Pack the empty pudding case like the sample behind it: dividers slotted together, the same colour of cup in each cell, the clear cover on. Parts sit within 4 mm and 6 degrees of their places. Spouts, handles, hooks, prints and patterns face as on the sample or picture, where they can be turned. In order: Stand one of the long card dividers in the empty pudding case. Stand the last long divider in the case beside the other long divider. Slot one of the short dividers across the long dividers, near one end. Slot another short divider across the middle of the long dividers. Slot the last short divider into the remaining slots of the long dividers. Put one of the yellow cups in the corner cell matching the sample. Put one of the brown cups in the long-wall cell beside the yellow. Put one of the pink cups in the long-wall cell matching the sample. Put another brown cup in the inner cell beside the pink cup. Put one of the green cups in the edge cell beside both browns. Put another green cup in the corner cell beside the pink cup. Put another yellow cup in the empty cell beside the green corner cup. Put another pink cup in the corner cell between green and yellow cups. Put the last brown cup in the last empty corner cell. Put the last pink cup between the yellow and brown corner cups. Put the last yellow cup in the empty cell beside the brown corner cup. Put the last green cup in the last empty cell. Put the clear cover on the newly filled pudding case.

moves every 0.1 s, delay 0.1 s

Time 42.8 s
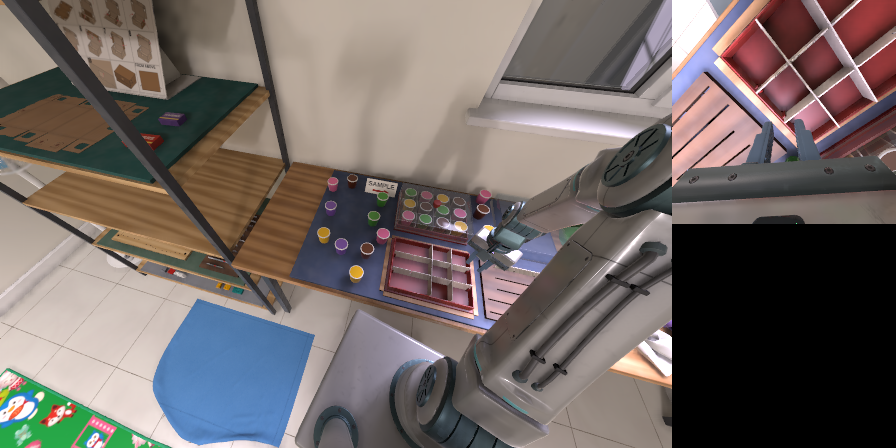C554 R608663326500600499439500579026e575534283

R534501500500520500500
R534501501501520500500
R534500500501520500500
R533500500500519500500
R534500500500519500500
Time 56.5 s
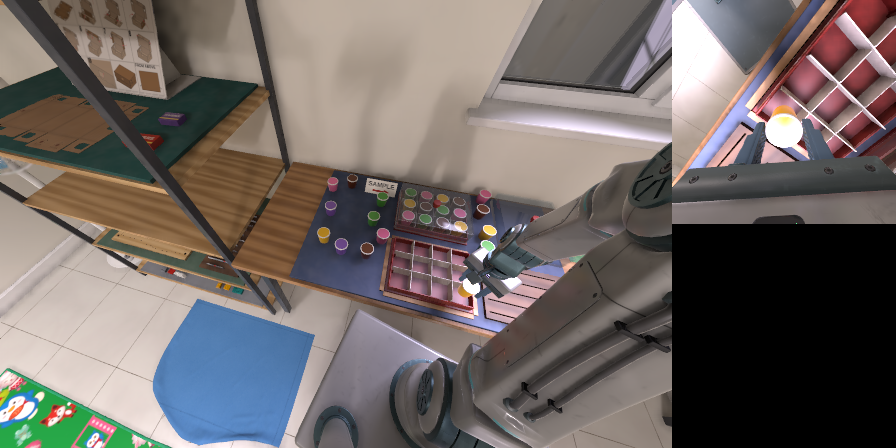C554 R594659306500600500450500587045e563525270

hold
hold
hold
R500505500
R500512500
R500520500
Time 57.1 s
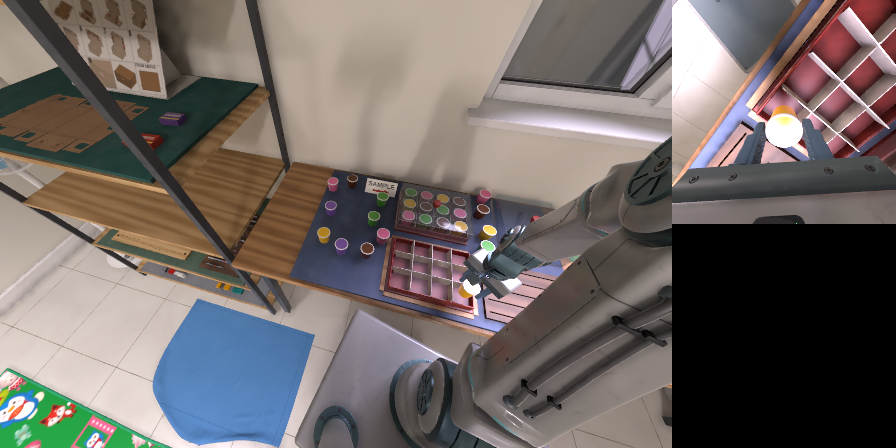C554 R595660306500600500450500587045e564526271

R500524499
R500520499
R500513499
R500506500
hold
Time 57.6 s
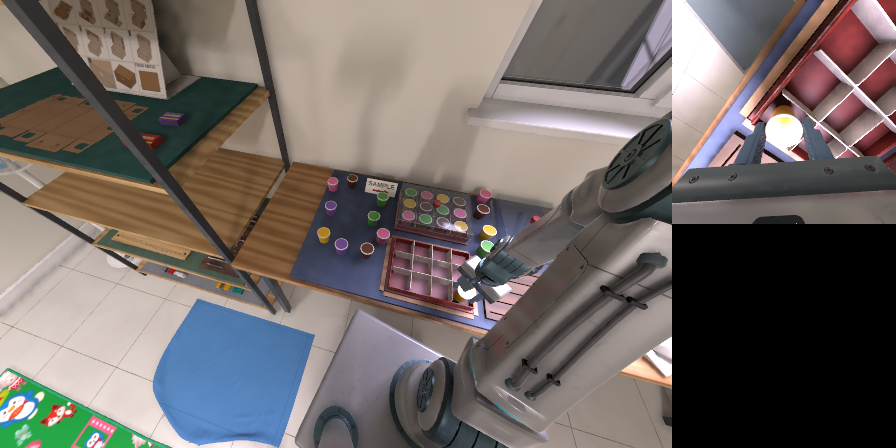C554 R595669306500600500450500587045e569530279

hold
R500500500500500500508
hold
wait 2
R500499500
R500492500
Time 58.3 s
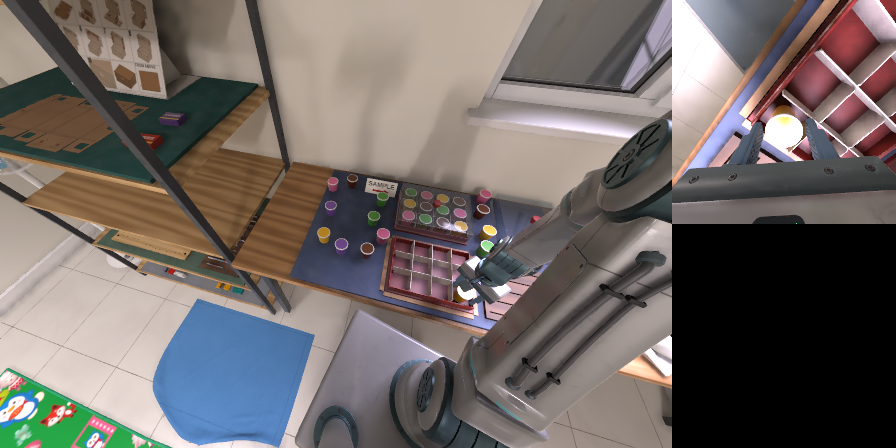C554 R595669306500600500450500587053e569530279

R499484501
R492480504500499500500
R483481509500498500509
R468487518500498500500
R456494525500497501500
